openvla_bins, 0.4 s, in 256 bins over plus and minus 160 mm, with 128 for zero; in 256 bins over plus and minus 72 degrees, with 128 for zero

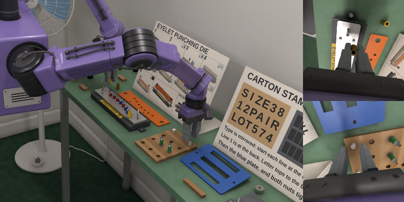R 134 119 1559, -8 87 48, -81 23 -54, 30. L -162 -87 1793, -8 87 49, 81 -23 54, 15. Base. Camera 902, 8 -87 -49

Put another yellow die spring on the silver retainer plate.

128 128 128 128 128 128 81 128 133 131 128 128 128 20 128 128 128
